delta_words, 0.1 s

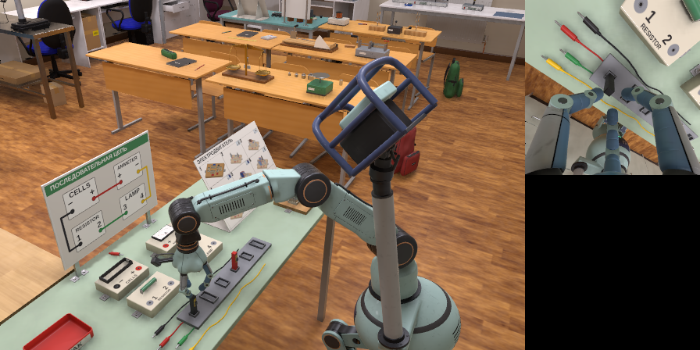R -192 942 966, 2 100 0, 31 -1 95, 31, tips 0 -24 147, 20 12 147, -20 12 146. Base. Camera 1054, 0 51 86, 100 -1 0

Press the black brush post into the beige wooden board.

R left 3 down 3 near 7 ccw 1 open 1t500500500i500500500m500500500 B500500500
